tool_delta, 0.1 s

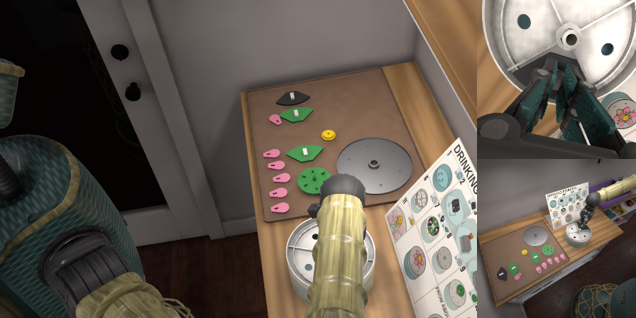R 66 1013 583, -1 100 0, 88 1 48, 11. Base. Camera 1142, -12 74 66, 99 16 0

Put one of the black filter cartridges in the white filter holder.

R500500506500500500489 B500500500
